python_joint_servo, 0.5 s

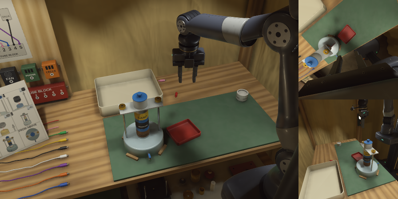R joints -23 27 74 0 79 38, 488 183 1157, 0 0 -100, -26 -96 0, 40. Torso joints 582. Base. Camera -299 498 1761, 75 -16 -64, -24 -97 -5
arm.servo_j([-0.403, 0.476, 1.286, -0.001, 1.380, 0.668])
arm.gripper.move(0.040)
torso.move(0.582)
base.move(0.000, 0.000, 0.000)

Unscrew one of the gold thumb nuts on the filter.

arm.servo_j([-0.517, 0.695, 0.956, 0.001, 1.492, 0.853])
